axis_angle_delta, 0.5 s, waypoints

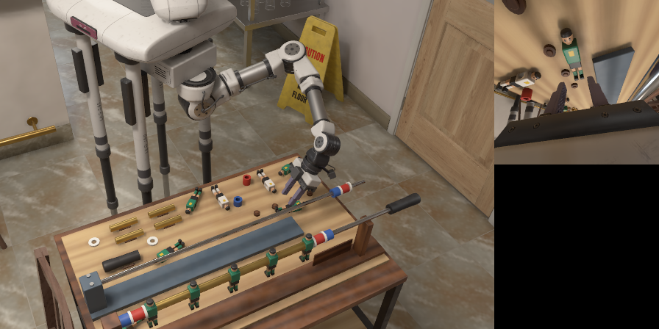R 649 13 82, -22 -45 -87, 90 -44 0, 41. Base. Camera 1338 -1047 1371, -47 57 -68, 75 66 4

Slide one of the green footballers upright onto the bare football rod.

position: 0.0 -0.1 -4.2; rotation: -0.22 -0.95 -0.23 0.3
base: 0.0 0.0 0.0
